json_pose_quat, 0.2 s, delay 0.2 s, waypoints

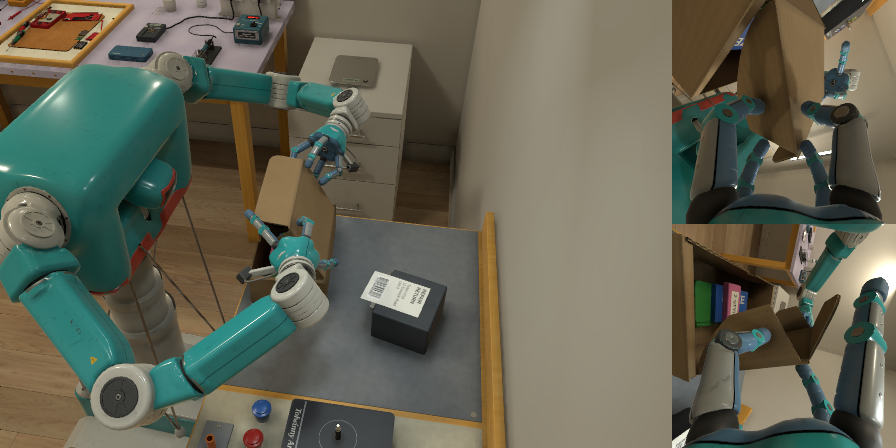R 453 -97 981, -32 90 -30, 48 43 77, 43, tips 0 -28 124, 91 0 113, 0 28 123, -96 0 109. L 432 109 966, -24 -95 -21, 96 -20 -20, 53, tips 0 33 123, 35 0 124, 0 -33 123, -37 0 124. Base. Camera 696 -844 1735, -15 72 -68, 98 21 0
{"right": {"position": [0.453, -0.097, 0.981], "rotation": [0.281, -0.119, -0.796, -0.523], "gripper": 0.043, "thumb": [0.000, -0.028, 0.124], "index": [0.091, 0.000, 0.113], "middle": [0.000, 0.028, 0.123], "ring": [-0.096, 0.000, 0.109]}, "left": {"position": [0.432, 0.109, 0.966], "rotation": [0.332, 0.562, 0.539, -0.532], "gripper": 0.053, "thumb": [0.000, 0.033, 0.123], "index": [0.035, 0.000, 0.124], "middle": [0.000, -0.033, 0.123], "ring": [-0.037, 0.000, 0.124]}, "base": [0.000, 0.000, 0.000]}

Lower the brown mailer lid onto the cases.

{"right": {"position": [0.426, -0.099, 0.957], "rotation": [0.163, -0.038, -0.822, -0.545], "gripper": 0.044, "thumb": [0.000, -0.029, 0.124], "index": [0.095, 0.000, 0.110], "ring": [-0.096, 0.000, 0.108]}, "left": {"position": [0.410, 0.111, 0.944], "rotation": [0.401, 0.631, 0.491, -0.447], "index": [0.037, 0.000, 0.124], "ring": [-0.033, 0.000, 0.123]}, "base": [0.001, 0.000, 0.000]}
